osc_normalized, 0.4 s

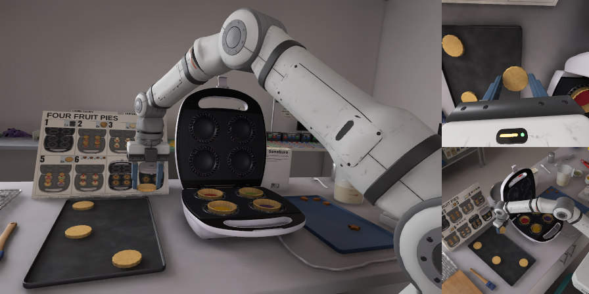R 704 249 89, 7 1 -100, 6 -100 -1, 55. Base. Camera -102 352 327, 92 -37 -15, -36 -93 7

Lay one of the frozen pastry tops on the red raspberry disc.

[-0.267, -0.578, 0.078, 0.001, -0.003, -0.015, 0.07, 0.000, 0.000, 0.000]
